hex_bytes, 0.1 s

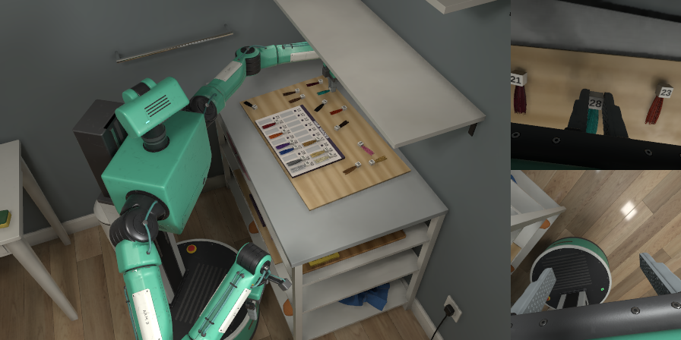R -80 1285 670, 1 100 -1, -29 -1 -96, 110. L 251 1329 1709, 1 100 0, 31 0 -95, 17. Base. Camera 1389, -5 73 68, 100 7 0

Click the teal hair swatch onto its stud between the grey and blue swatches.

8008008008008008000007468CE7DC8048017E3FF3800800800
